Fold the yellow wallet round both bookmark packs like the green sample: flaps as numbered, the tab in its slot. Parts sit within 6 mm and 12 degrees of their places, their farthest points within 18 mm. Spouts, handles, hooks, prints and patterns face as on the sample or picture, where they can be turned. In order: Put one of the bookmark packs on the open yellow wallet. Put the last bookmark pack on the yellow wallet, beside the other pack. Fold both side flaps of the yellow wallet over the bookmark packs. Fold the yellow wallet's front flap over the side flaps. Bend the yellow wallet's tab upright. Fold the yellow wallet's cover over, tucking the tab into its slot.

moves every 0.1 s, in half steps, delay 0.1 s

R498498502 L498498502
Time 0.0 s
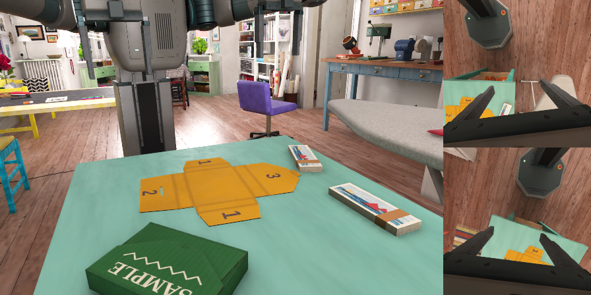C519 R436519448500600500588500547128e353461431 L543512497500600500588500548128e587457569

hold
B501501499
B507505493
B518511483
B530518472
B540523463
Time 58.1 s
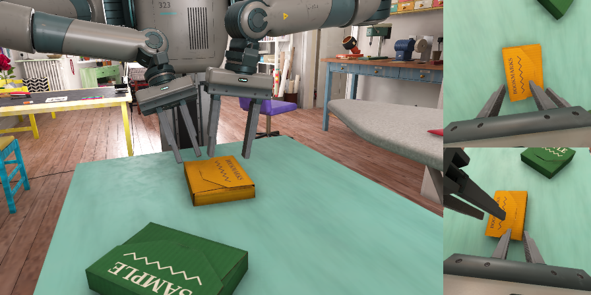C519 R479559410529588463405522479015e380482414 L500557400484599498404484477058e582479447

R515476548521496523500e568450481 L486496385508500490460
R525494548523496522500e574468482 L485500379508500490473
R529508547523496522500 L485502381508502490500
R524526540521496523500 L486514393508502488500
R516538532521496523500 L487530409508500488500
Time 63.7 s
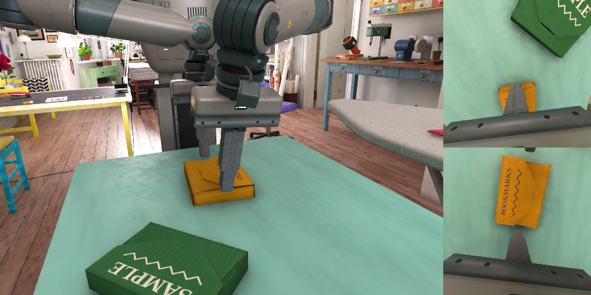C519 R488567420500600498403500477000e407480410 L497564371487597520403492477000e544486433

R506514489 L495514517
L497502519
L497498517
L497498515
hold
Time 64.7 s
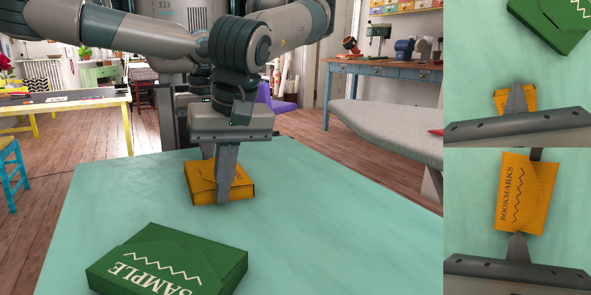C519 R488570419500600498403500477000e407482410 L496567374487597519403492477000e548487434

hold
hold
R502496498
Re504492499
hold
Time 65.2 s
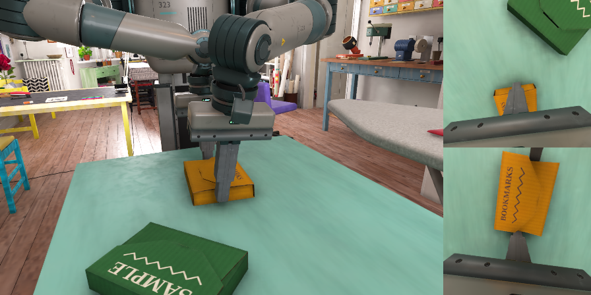C519 R488570419500600499403500477000e407481410 L496567375487597518403492477000e549487434

hold
hold
hold
hold
hold
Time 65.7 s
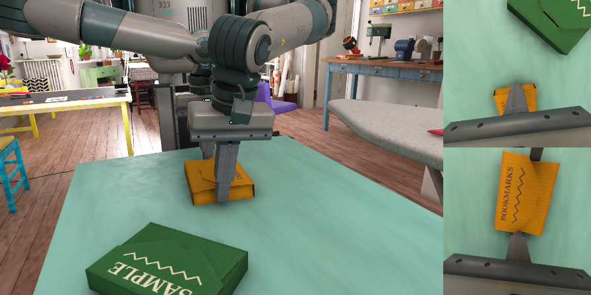C519 R489570419500600499403500477000e407481410 L496567375487597519403492477000e549487434

hold
hold
hold
L497500507502502502500
L498502511509502502500
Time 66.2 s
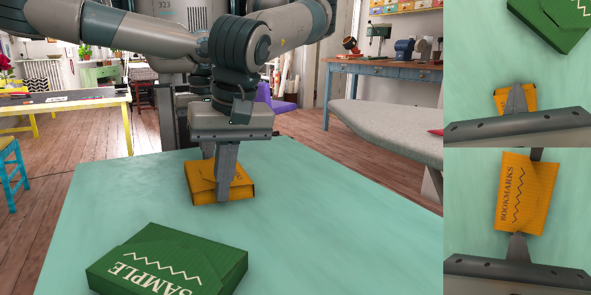C519 R489570419500600499403500477000e407481410 L496567375487597519403492477000e549487434

L498504513513502502500
hold
hold
L498502513504500501500
hold
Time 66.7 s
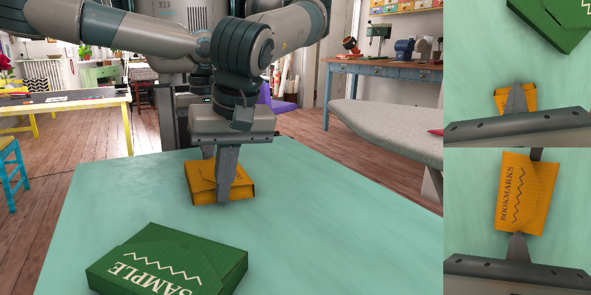C519 R489570419500600499403500477000e407481410 L496567375486596524403492477000e545488434

L498502511
hold
L498502509
R498494500 L500500500
R497490505 L502496489
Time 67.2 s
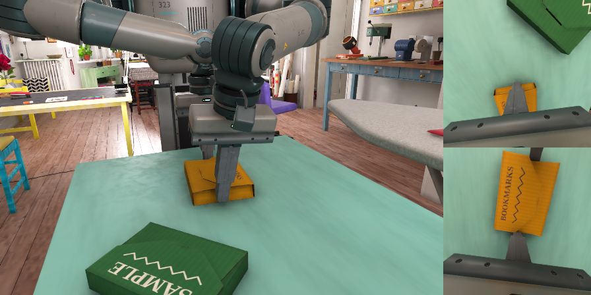C519 R489570419500600499403500477000e407481410 L496567375486596524403491477000e545488434

R495472507 L504478487498502498500
R493450507500500500500 L509452492491500494500
R479424506 L525424505486500492500e553446502
R460406506500500500540 L546406516484498491540
R436400508500500502540 L570404527484498491540
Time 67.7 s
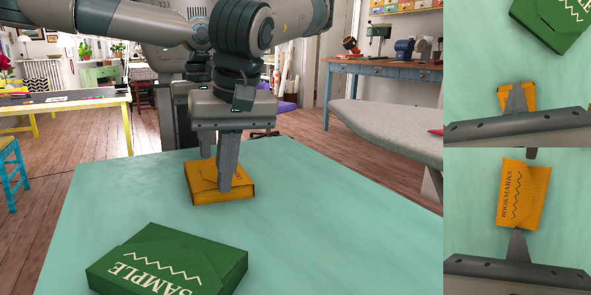C519 R486560420501600498403500477000e403474409 L500558374490598519403494477012e551481434

R418404508502500502540 L586410532484500491540
R405412506502500502540 L597420538486500492540
R401422507502500502540 L599428540486500492540e608448544
R410432507502500500540 L591440538491500494540
R426446508500500500540 L575452532495500497536
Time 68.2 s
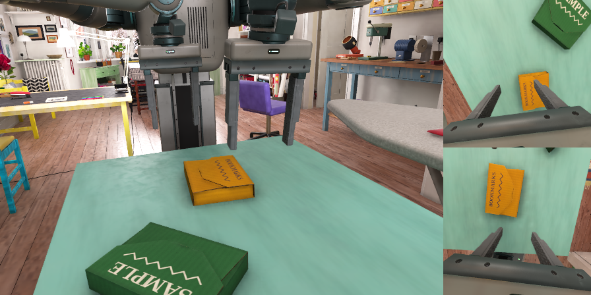C519 R468542421501600499403500477108e384463413 L518541381495600507403497478120e575469443

R452464505500500502520 L547468524
R474482503500500502500 L525482512
hold
hold
R500498502
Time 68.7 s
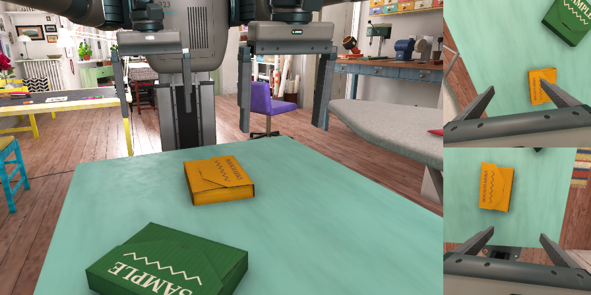C519 R461538421500600499403500477128e377460415 L524538383495600507403497478128e580467446

hold
hold
L476508501499500496460
L449518498497500493460
L413530494496500491460e423512460
L391538492496500489460e402512454
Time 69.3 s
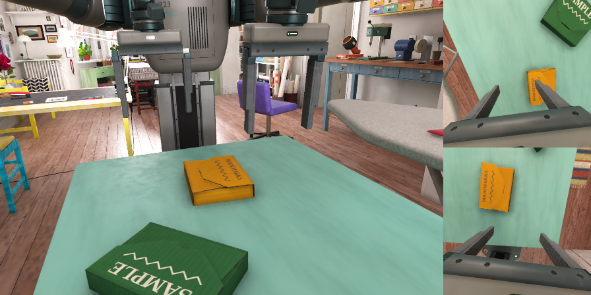C519 R462538421500600499403500477128e378460415 L520539383498600507403499478088e575468443

L375542493496500489460e387518452
L371548494496500489460e378520456
Re500500500 L371552494496500491460
L378562493496500491500
L399568493494500491500
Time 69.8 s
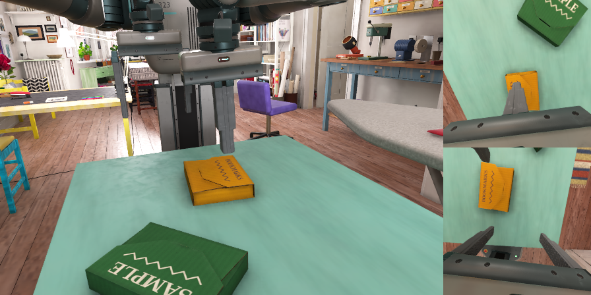C519 R461538421500600499403500477128e378460415 L495549381506600505403507477000e551471434

L426580496494500491500
L457570498
L482554501
L498530502
L507514505
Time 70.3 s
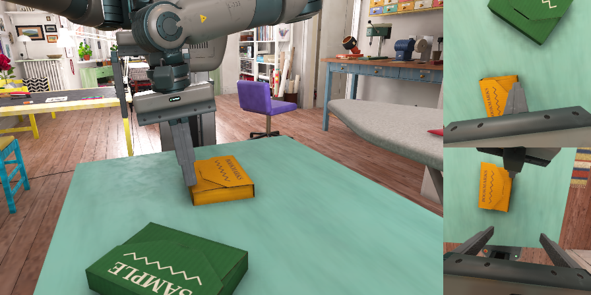C519 R461538421500600499403500477128e378460415 L482563380511599503403511477000e539479432

L509506504
L511506506
hold
hold
hold
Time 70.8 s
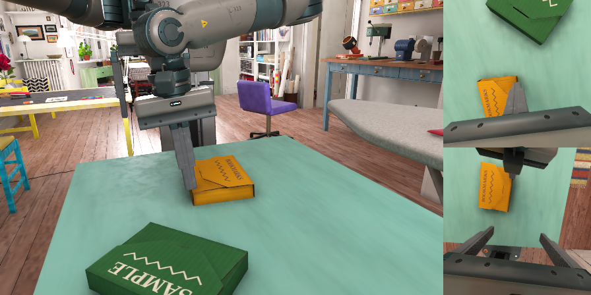C519 R461538421500600499403500477128e378460415 L482563380510599502403510477000e540479432

L516506507
L522506508
hold
hold
hold
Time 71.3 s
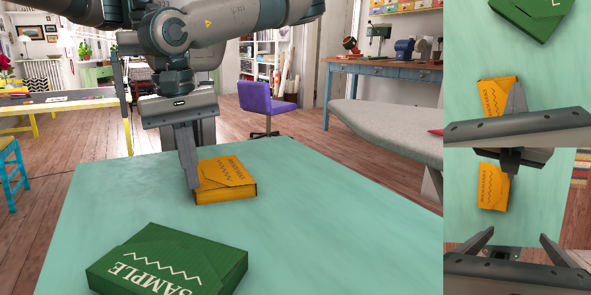C519 R461538421500600499403500477128e378460415 L484563380510600502403510477000e542479432

hold
L508500509502502498500
L508492511
L517488505498496502500
L529484492497484507500
L550486476496476509500
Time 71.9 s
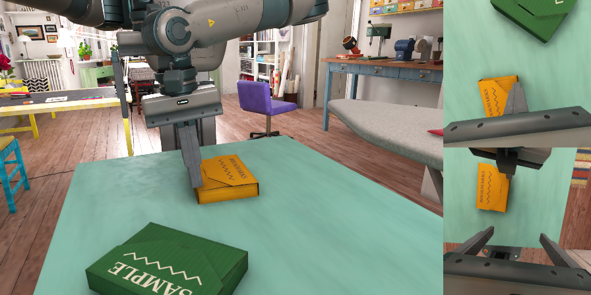C519 R462538421500600499403500477128e378460415 L486562381509600502404509475000e545478433

L565492465496470511500
L565504465496470511500
L554512473496470513500
L533514492498480509500
L515508505
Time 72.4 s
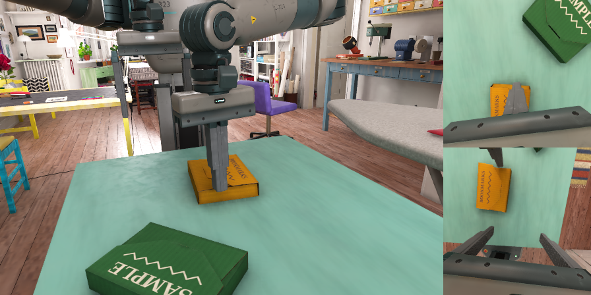C519 R461538421500600499403500477128e378460415 L497563374501600501410501456000e555481435

hold
L500498508
hold
hold
hold
L507498503
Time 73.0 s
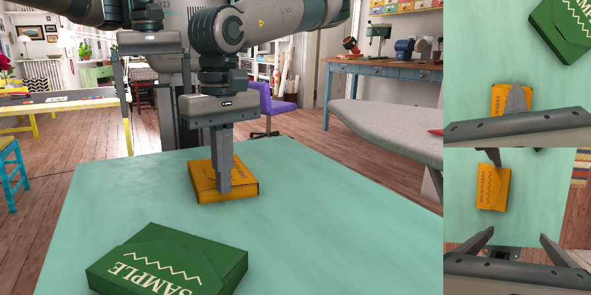C519 R461538421500600499403500477128e378460415 L498564375500600500411500455000e556481436

L509498504
L509498504
L505498505
L503500506
L501504504
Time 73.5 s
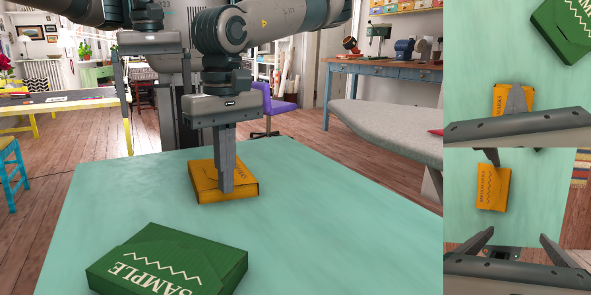C519 R461538421500600499403500477128e378460415 L499564376500600500411500455000e557481436

L502504500
L503504495
L503502493
L503502493
L503502495
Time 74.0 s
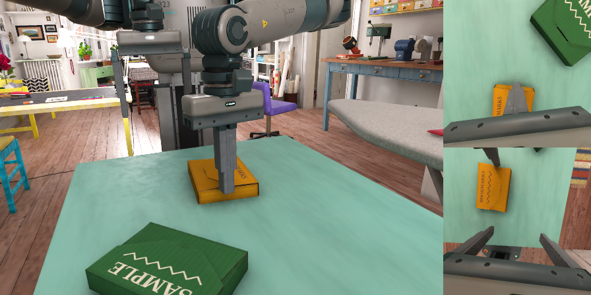C519 R461538421500600499403500477128e378460415 L499564375500600500411500455000e556481436

hold
hold
hold
L502482502e498486498
L505458503
